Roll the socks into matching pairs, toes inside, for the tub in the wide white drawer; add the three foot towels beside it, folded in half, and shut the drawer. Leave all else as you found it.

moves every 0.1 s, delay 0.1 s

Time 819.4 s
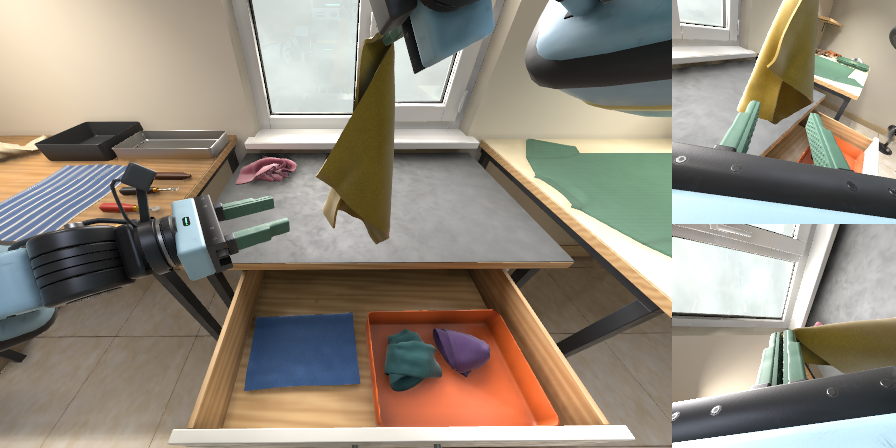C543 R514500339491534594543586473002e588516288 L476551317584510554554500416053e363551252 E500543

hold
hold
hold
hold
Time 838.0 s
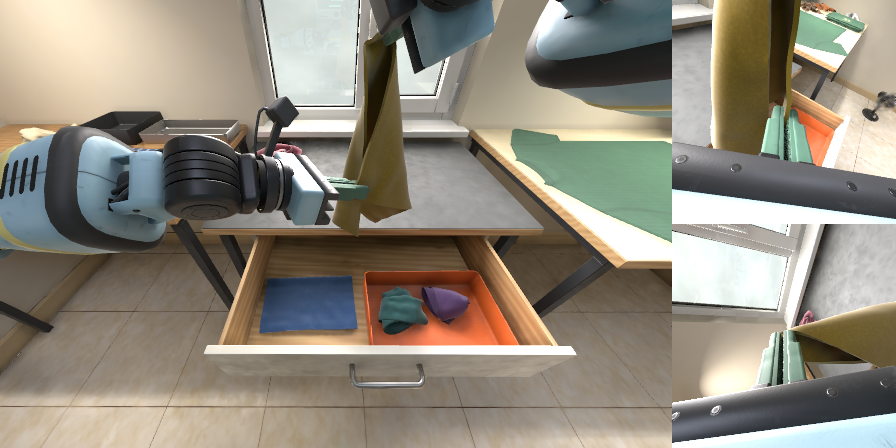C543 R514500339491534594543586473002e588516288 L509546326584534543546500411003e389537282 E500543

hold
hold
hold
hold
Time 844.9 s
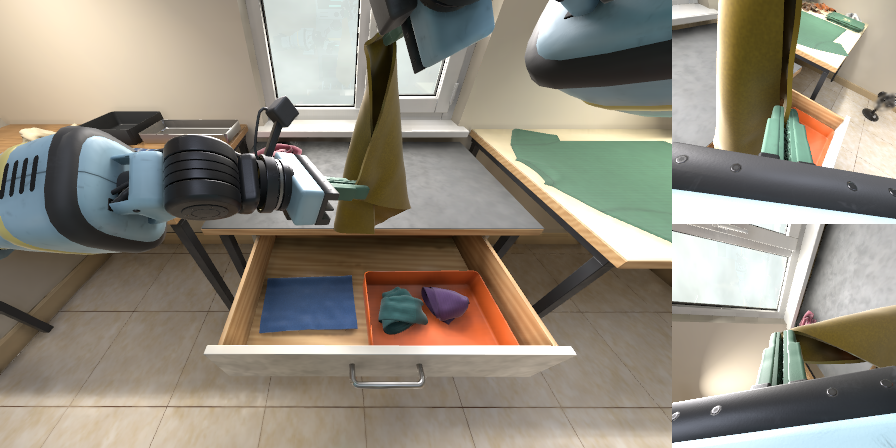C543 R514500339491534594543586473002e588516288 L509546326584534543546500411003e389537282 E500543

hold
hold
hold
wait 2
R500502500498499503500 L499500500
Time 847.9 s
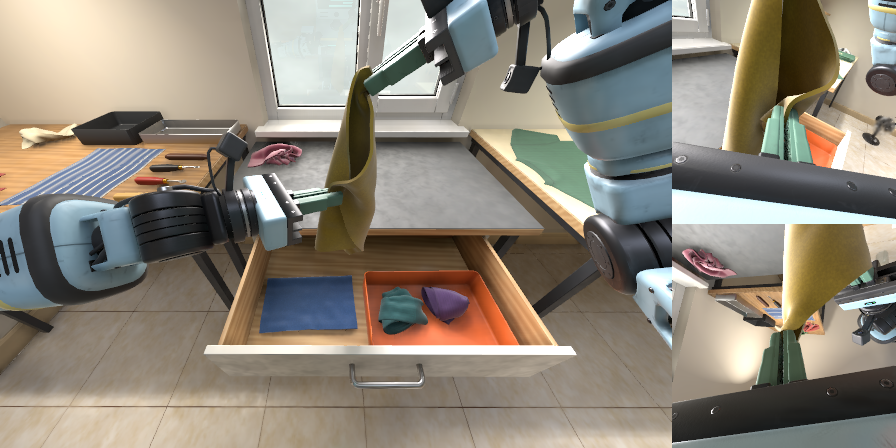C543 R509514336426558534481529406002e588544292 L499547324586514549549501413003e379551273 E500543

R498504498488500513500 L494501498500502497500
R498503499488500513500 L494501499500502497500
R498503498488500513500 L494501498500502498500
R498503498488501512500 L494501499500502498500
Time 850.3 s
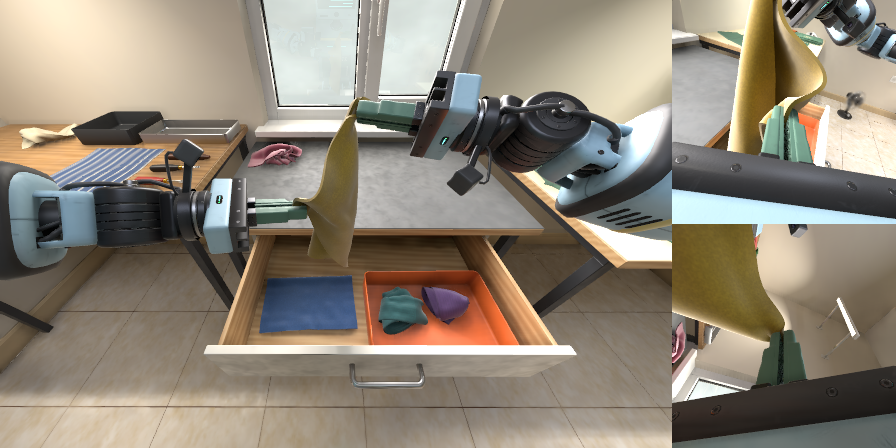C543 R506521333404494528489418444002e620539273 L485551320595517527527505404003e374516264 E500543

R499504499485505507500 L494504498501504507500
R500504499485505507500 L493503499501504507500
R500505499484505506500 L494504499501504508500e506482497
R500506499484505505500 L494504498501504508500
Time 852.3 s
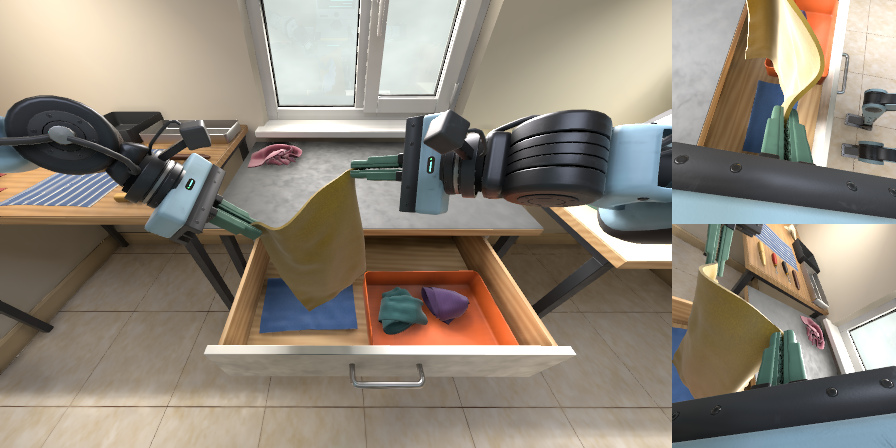C543 R505540326421534551503419559002e620521269 L467560316563576516504518402003e375503258 E500543

R498512493483502495500 L491502499500499511500e504496502
R498513493483502494500 L491504498500499511500e505496503
R499513493484501493500 L490503498500499511500e504498503
R499513492484501493500 L491503498499499511500e504499504
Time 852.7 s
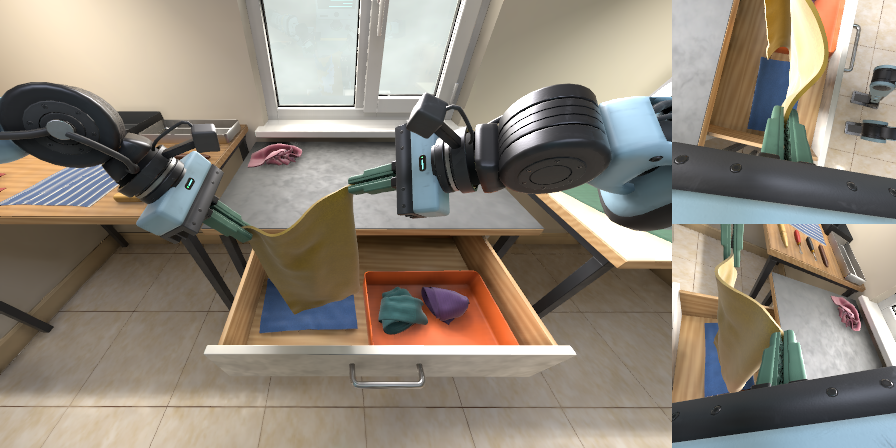C543 R504545323426552542500437578002e617516271 L463561315549585517502519402003e377501259 E500543

R499513491484501493500 L491503499499499511500e504500505
R499513491484501492500 L492502500500499510500e504501506
R499512492485501491500 L492502499500499510500e503502506
R498512492485501491500 L491502498499499510500e503503506
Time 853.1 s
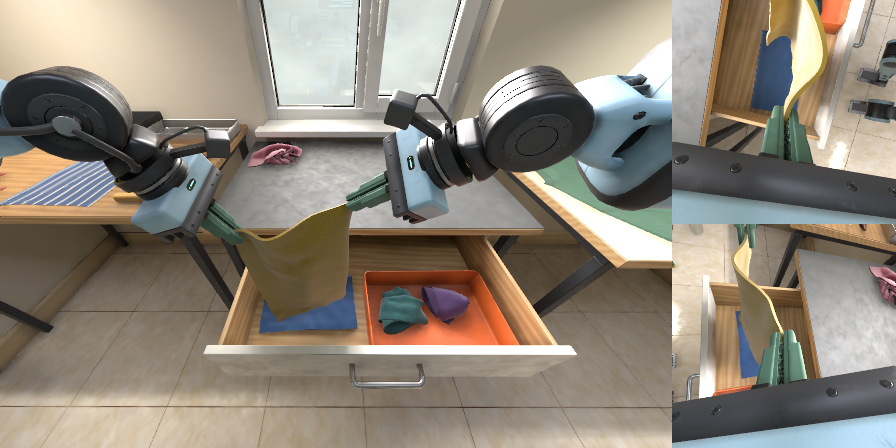C543 R504551320433569528495457590002e612513274 L459562315535592517501518402003e378501261 E500543

R499512491485501491500 L492502499499499509500e505503507
R499511491486501491500 L493502499499499509500e505503507
R499510492487502492500 L493501499499499508500e505503507
R499509493488502493500 L494501499499500507500e504501505
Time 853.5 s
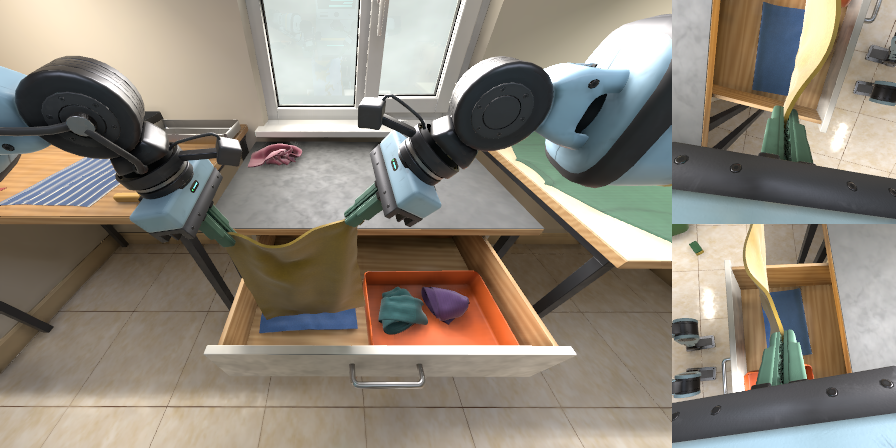C543 R503557315445583511492482598002e604510279 L455563314519597516500516401003e380503264 E500543

R499507495491501494500 L495501499499500506500e504501505
R500505496494500495500 L497501499499500504500e503501504
R500502498497500498500 Le501501502
hold
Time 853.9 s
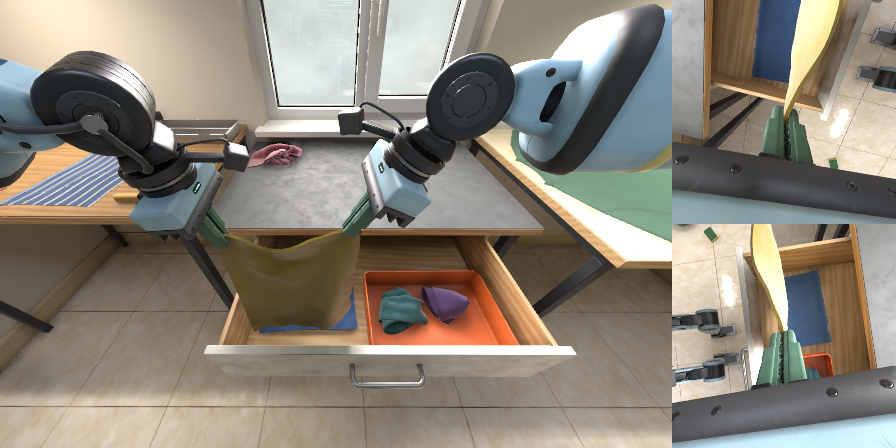C543 R503560313452588502492494600002e600510281 L453564314512598515499515401003e382504266 E500543

hold
hold
hold
hold
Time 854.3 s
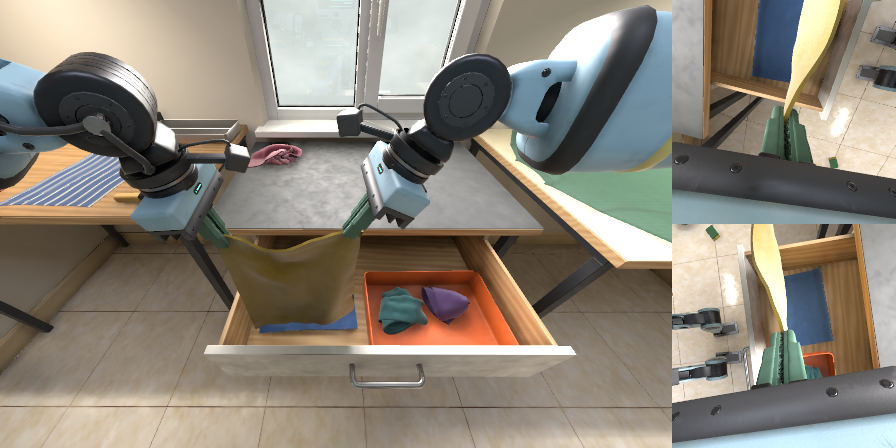C543 R503560313452588501493494600002e600510281 L453564314512598515499515401003e382504266 E500543

hold
hold
hold
hold
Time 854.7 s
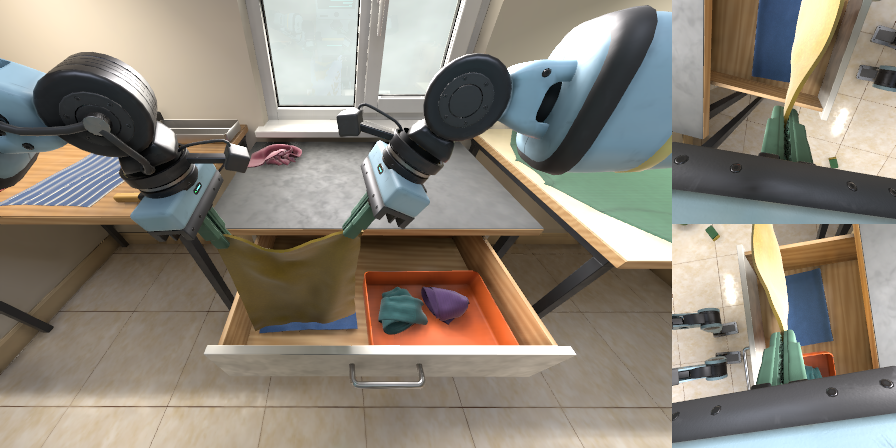C543 R503560313452588502493494600002e600510281 L453564314512598515499515401003e382504266 E500543

hold
hold
hold
hold
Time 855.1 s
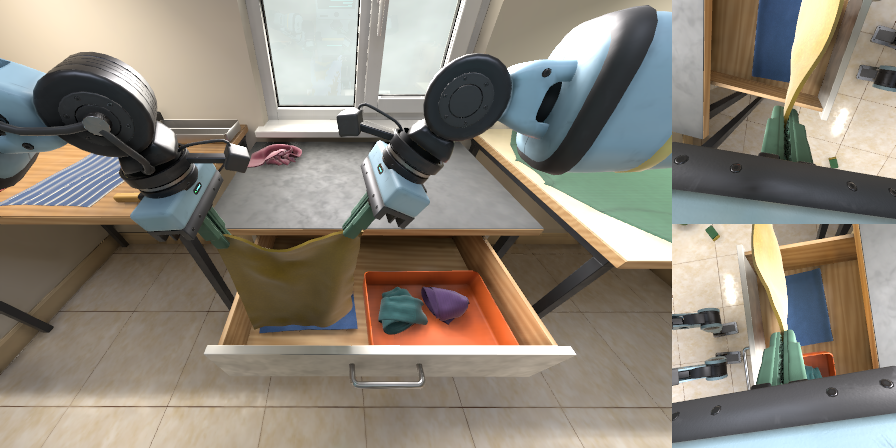C543 R503560313452588502493494600002e600510281 L453564314512598515499515401003e382504266 E500543

hold
hold
hold
hold
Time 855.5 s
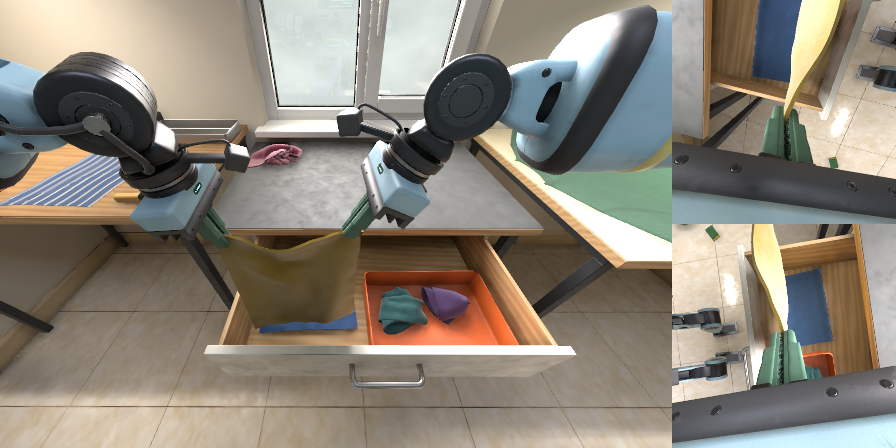C543 R503560313452588502493494600002e600510281 L453564314512598515499515401003e382504266 E500543

hold
hold
hold
hold
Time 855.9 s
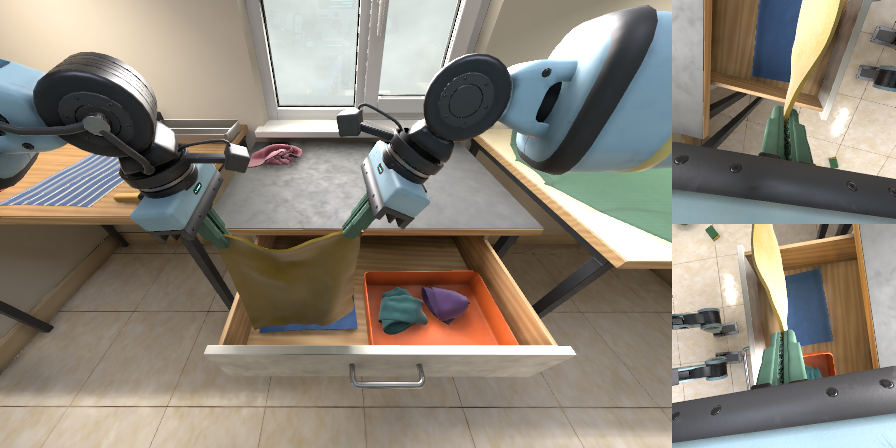C543 R503560313452588502493494600002e600510281 L453564314512598515499515401003e382504266 E500543

hold
hold
hold
hold
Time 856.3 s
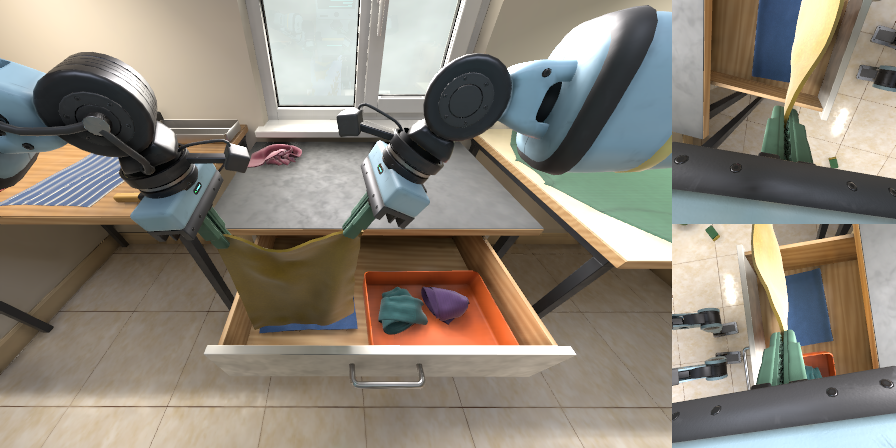C543 R503560313452588502493494600002e600510281 L453564314512598515499515401003e382504266 E500543

hold
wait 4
R501502499 L499502499
R502505498 L498505499500500501500e497506501
R502508497 L497508498e496510502
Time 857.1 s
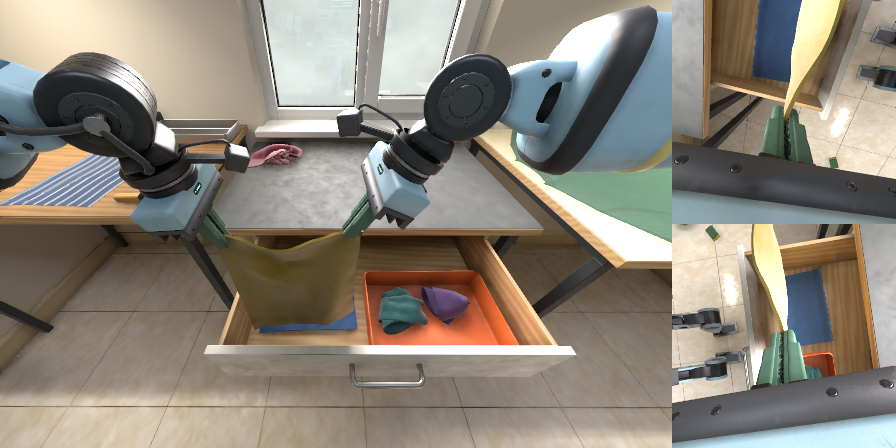C543 R503560313452588502493494600002e600510281 L453564313512598515499515401003e381504266 E500543

R502511497 L497510498500499501500e496512503
R502513498 L498512500499499501500e498514506
R501513501 L499513502498500501500e500515508
R500511506 L500512505497500501500e502512508
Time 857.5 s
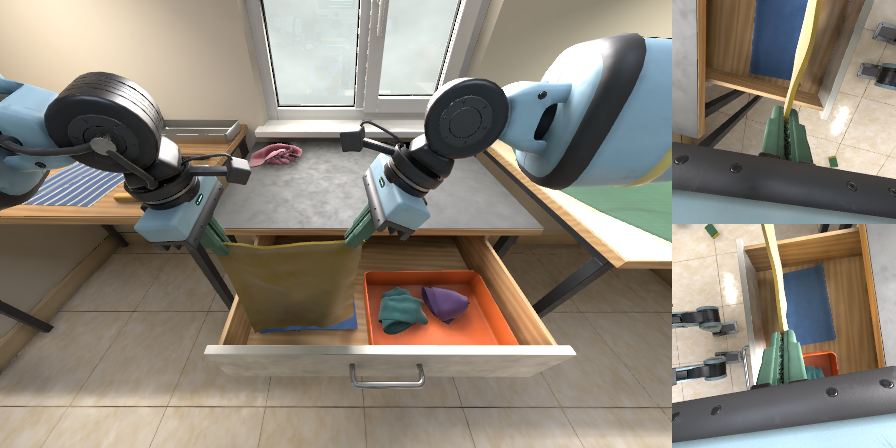C543 R504565312452588502493494600002e601512281 L452569313510598514500514401003e380509267 E500543

R500509510 L500510509498500500500e504507507
R501508512 L500507512
R501507513 L500507513499500500500
R500508512 L500508512
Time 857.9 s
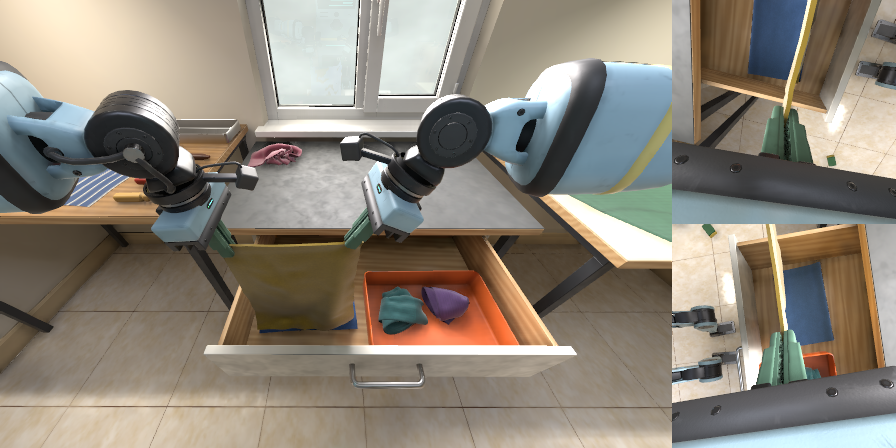C543 R504569317452588501493494600002e600515283 L452573317510599511500511401003e382513271 E500543

R500508512 L500508512
R500508512 L500508512
R500509512 L500509511
R500509511 L500510511
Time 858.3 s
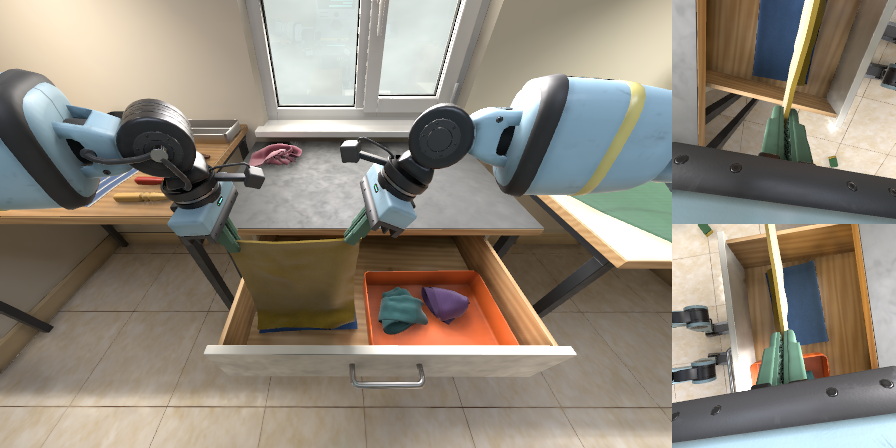C543 R504572321452588501493494600002e599518284 L452576322510599510500510401003e384515273 E500543

R500509511 L500509511
R500509511 L500509511500501501500
R501509511 L500509511
R501509511 L500509511500500501500
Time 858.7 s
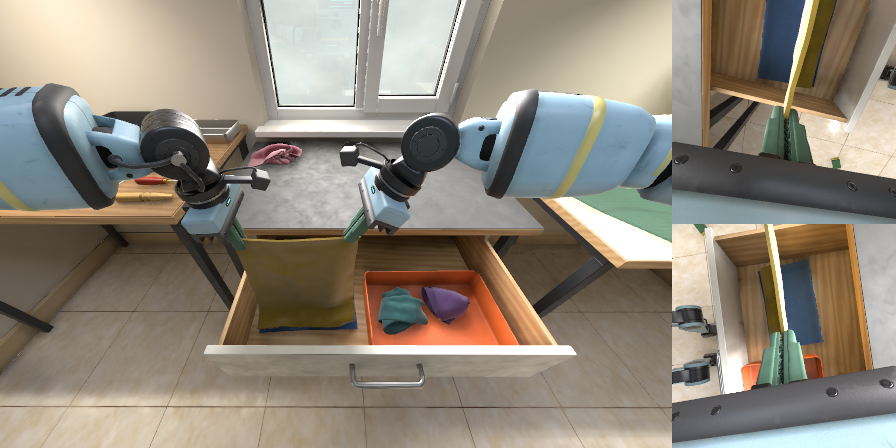C543 R504576326452588501492494600002e597521286 L452580327509599510499510401003e386517276 E500543

R500510511 L499510511
R500510511 L499510510500500501500
R500510510e493503504 L500509510
R500510510 L500510511
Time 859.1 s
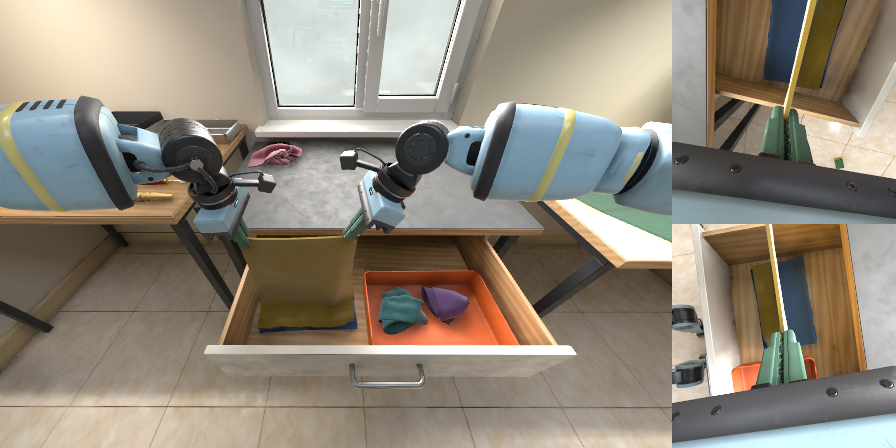C543 R504581332452588501492494600002e594524288 L452585332508599510499510401003e389520279 E500543

R500509511 L500511510500500501500
R500510510 L500510510e509500506
R500510509 L500510510501500501500e507502505
R501511509 L500510510e507505506
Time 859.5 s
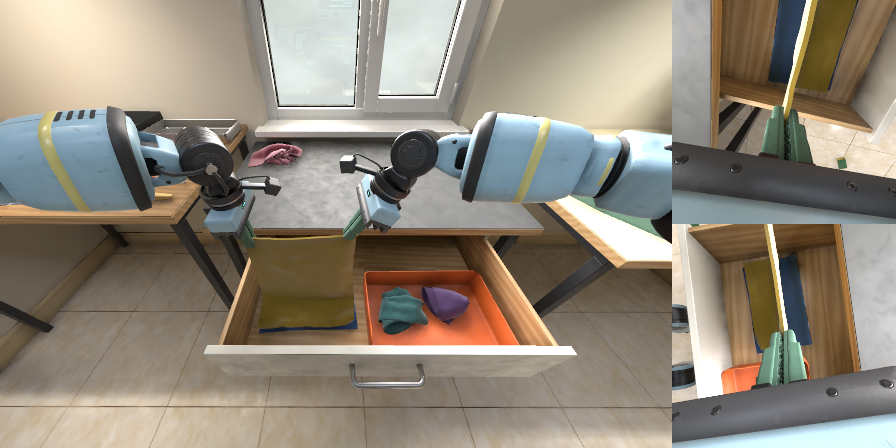C543 R504585336452588501493494600002e592527290 L452589337507599510499510401003e392521282 E500543

R501511510 L500510510500500501500
R500510509 L500509509
R500510507 L500510507
R500507506 L500507506500500501500
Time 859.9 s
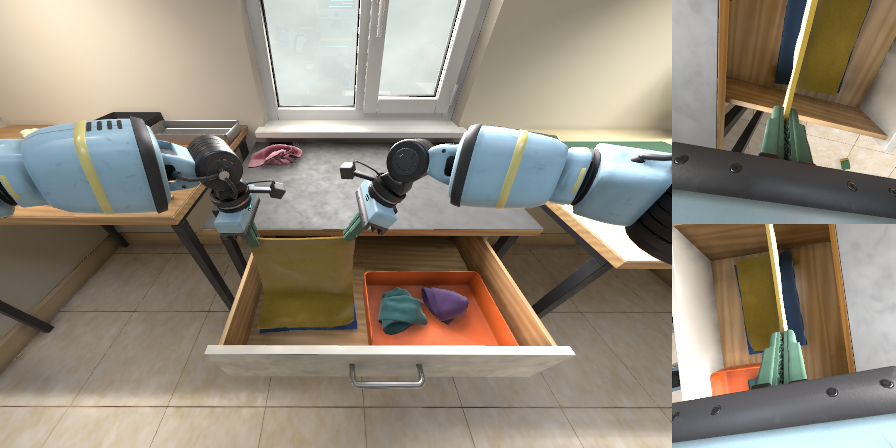C543 R504591341452587501493494600002e589531291 L451595341506599510499510401003e395524284 E500543

R500505504 L500505504
hold
R500500501
hold
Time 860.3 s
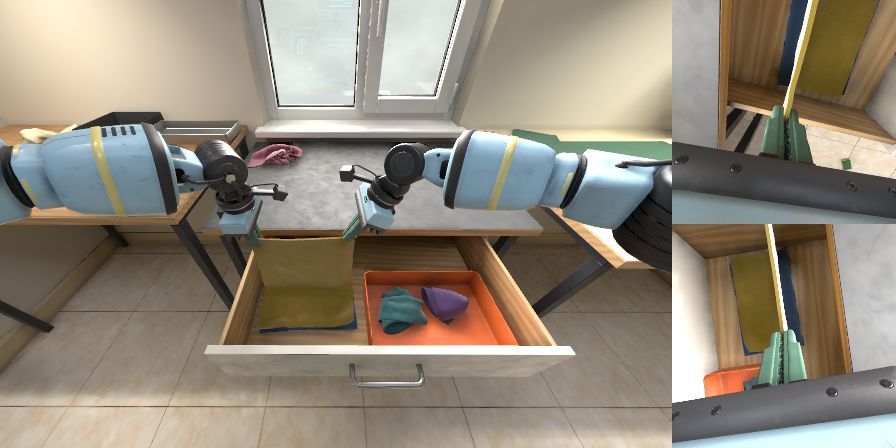C543 R504593342452588502493494600002e588532291 L452596343505599510499510401003e396525285 E500543

hold
hold
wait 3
R500502504 L500502504
R500505508 L500505509
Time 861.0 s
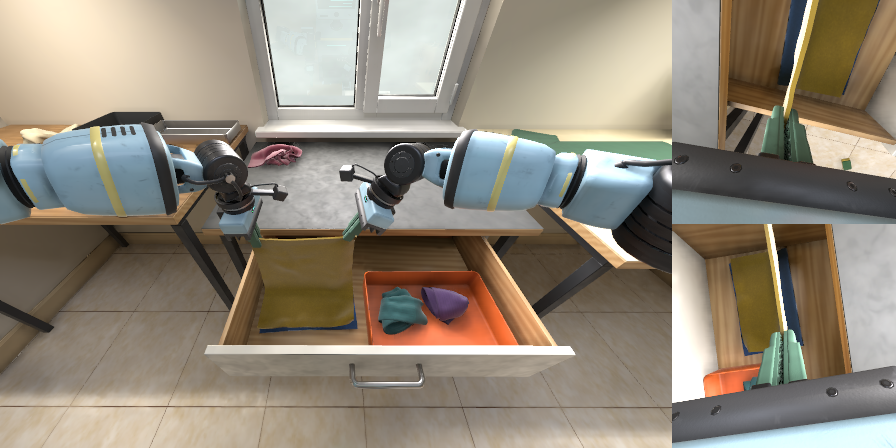C543 R504593342452588502493494600002e588532291 L452596343505599510499510401003e396525285 E500543

R500508512 L500508513
R500510515 L500510515500500501500
R500511516 L500511515
R500513515 L501512515
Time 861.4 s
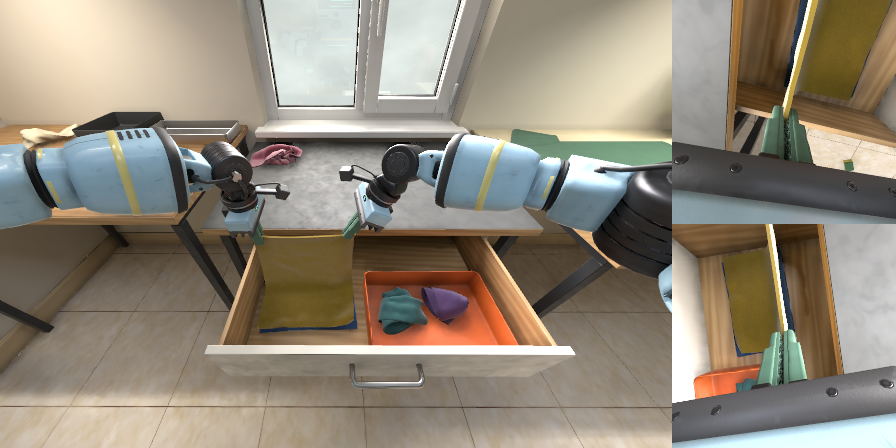C543 R504596348452587501493494600002e583536293 L451600349504599510500510400003e401529288 E500543

R500512513 L500511514500500501500
R500511511 L500512511
R500510510 L500511509501500501500
R500511507 L500510507501500501500
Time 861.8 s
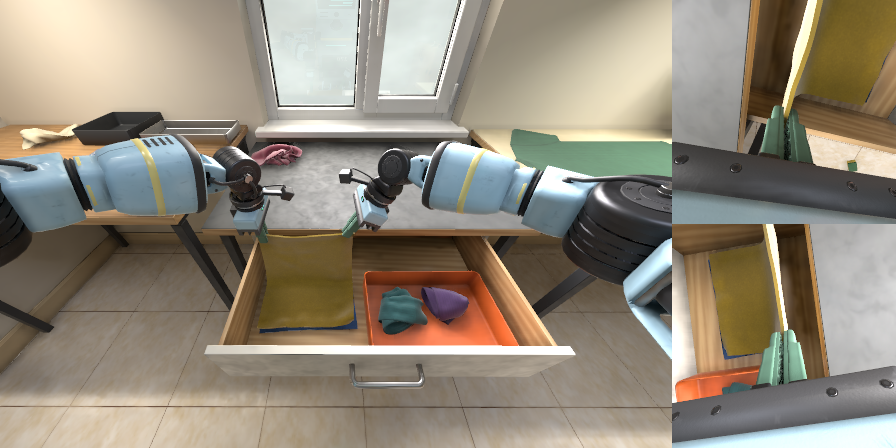C543 R504601354452587501493494600002e579541294 L452605354503599510500510400003e405533290 E500543

R500510506 L500509506500500501500
R500509505 L500510505500500501500
R500510503 L500509503
R500509502 L500508502500500501500
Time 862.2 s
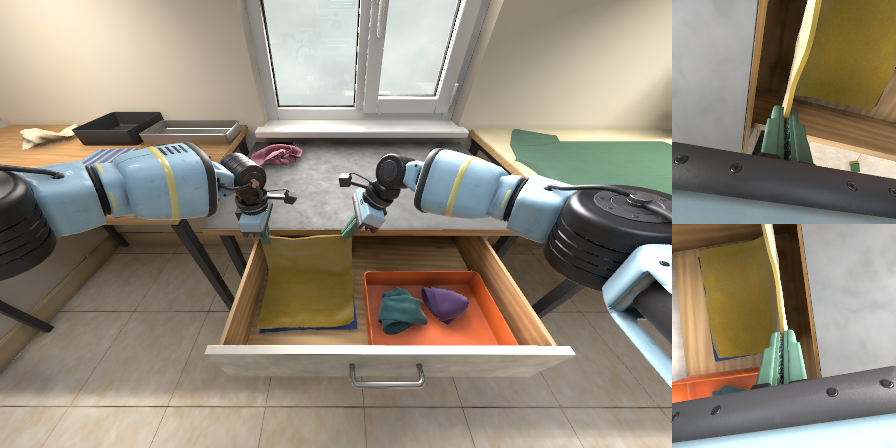C543 R504605356452587501493494600002e577543295 L452609357502599510500510400003e408535291 E500543

R500507500 L500508500
R500507498499500499500 L500508498501500501500
R500507493 L500507494502500500500
R500506489e509498499 L500506489502500500500
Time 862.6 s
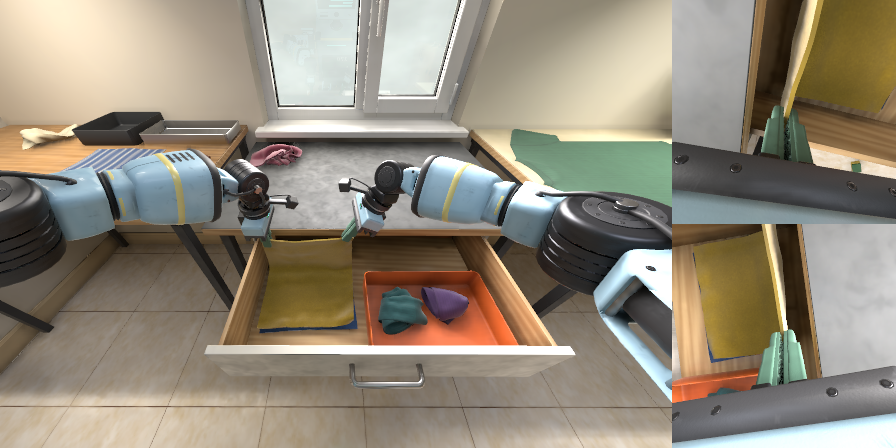C543 R504609356452588501493495600002e576545295 L451613357500599511500511401003e408536291 E500543

R501506486500499500500e512496498 L499505486502500500500e489495496
R500505484 L499505484
R499505484 L500505484502500500500
R500506484 L500507484
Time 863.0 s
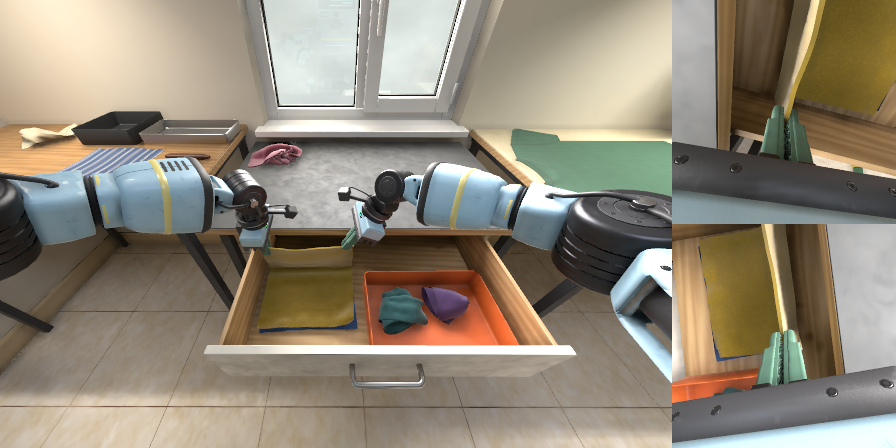C543 R504611349452588501492494600002e581544294 L451615350500599514500514401003e402534289 E500543

R500507486500499500500 L500506487501500500500
R500507488 L499506489501500501500
R500509488501500499500 L500507490501500501500
R500509489 L500507491501500501500
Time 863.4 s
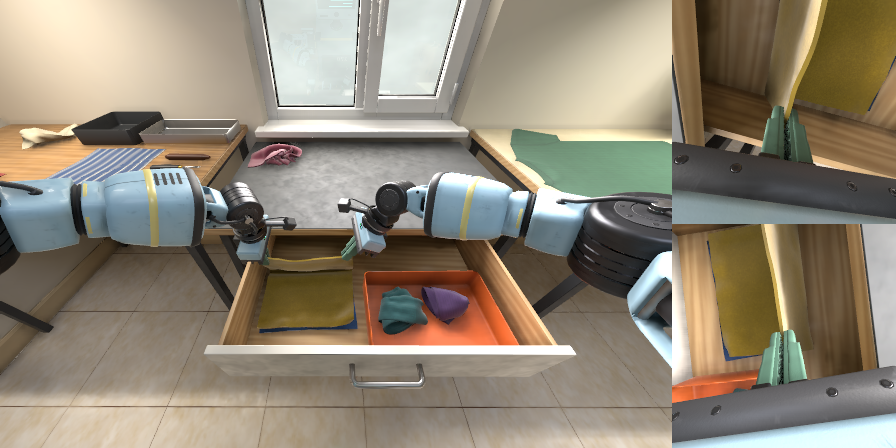C543 R504615343452588501491494599002e585544293 L451618345499599516500516401003e400534288 E500543

R500509489501500499500 L500508491501500501500
R500510489501500499500 L499508491502500501500
R500510490501500499500 L499508491
R500511490501500498500e502497499 L500507492501500501500
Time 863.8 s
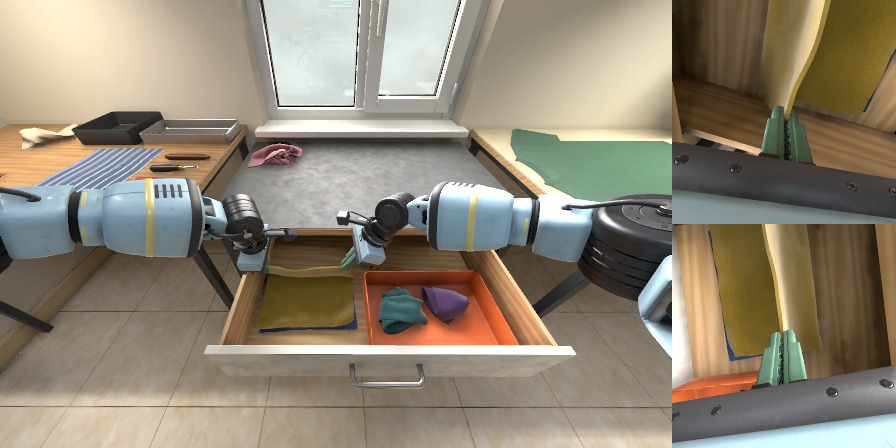C543 R504618339454589503491492599002e586544292 L451621341498598518500518402003e399535287 E500543

R500511490e502497499 L500507492501500501500
R500510489501500499500e501498500 L500508492501500501500
R500510489501500499500 L499508492501500501500
R500510490501500499500 L500507491501500501500
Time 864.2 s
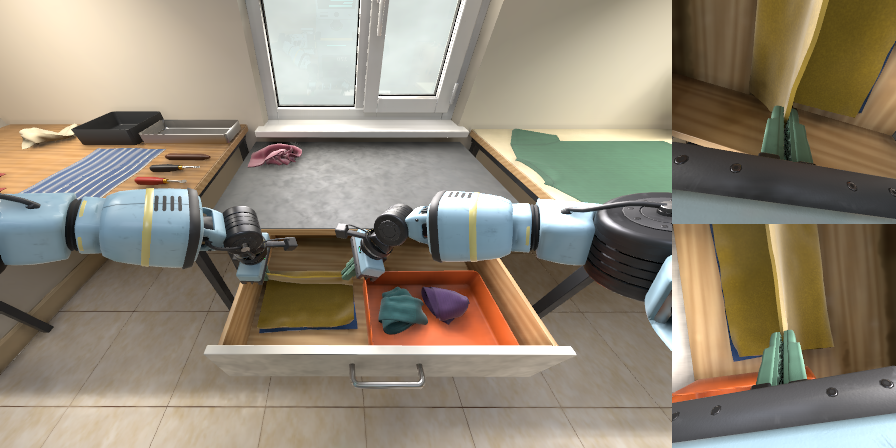C543 R503623334455589505491490599002e587543292 L451625337497598519500519402003e398536287 E500543

R500510490501500499500 L500506491501500502500e502498501
R500510489502500500500 L500506491501500502500
R499510489 L500506492
R499510490501500500500 L499507491501500501500
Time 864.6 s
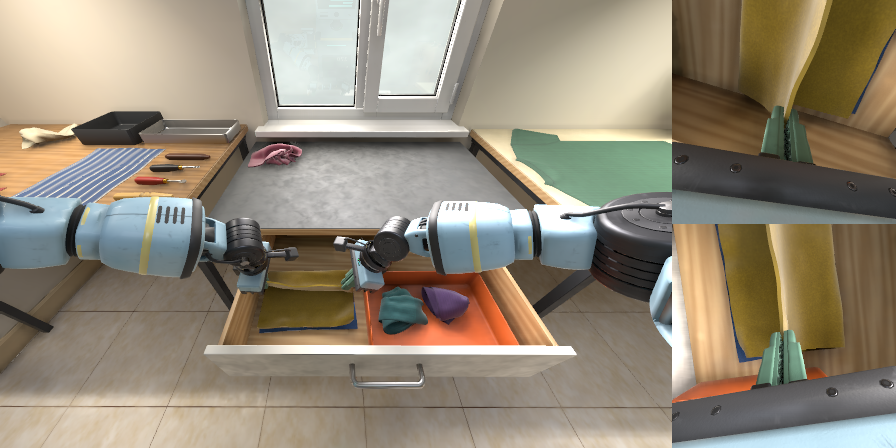C543 R503627330456590507491488599002e588544292 L451627334494598521499521402003e398536287 E500543

R499510490501500500500 L499507491501500502500
R499510489502500500500 L500506492
R500509490 L500506493500499501500
R500507491501499500500 L499505493501499501500
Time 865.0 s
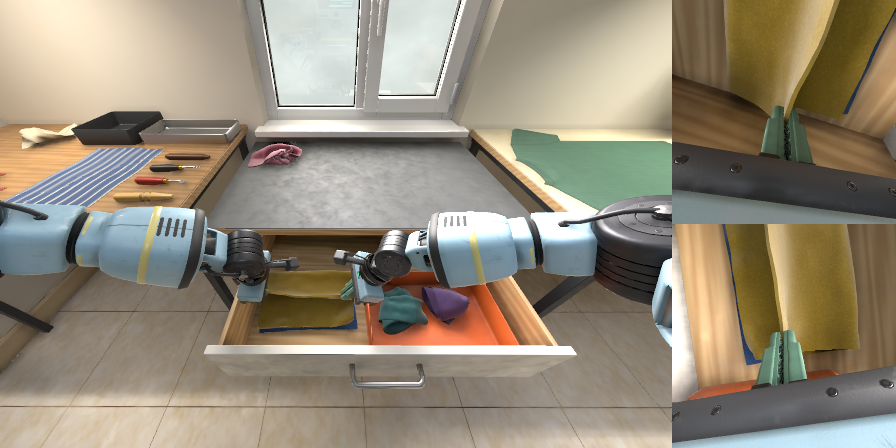C543 R503632325456589509492486599002e588544292 L451630330492597522499522402003e398537287 E500543

R500506494 L500504494501500501500
R499504496501500500500 L500503496
R499502497
R500501499
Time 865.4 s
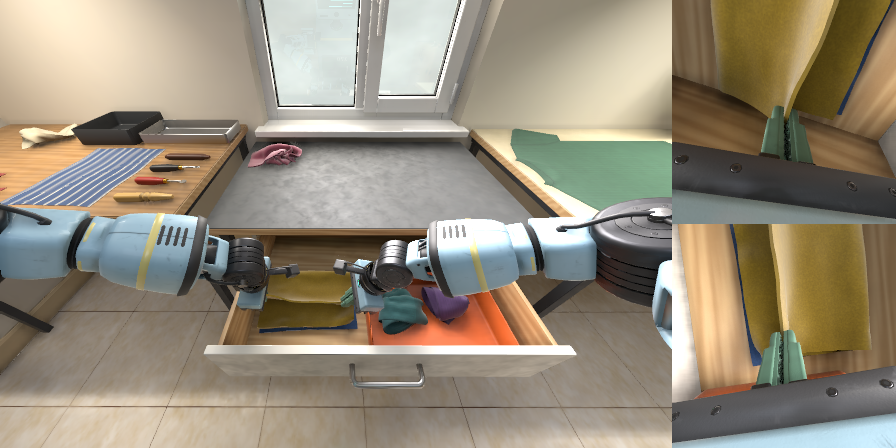C543 R503634323456589510491484598002e588545291 L451632327491597522499522403003e398538287 E500543

hold
hold
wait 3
R500500499 L500500498
R500501497 L500500497
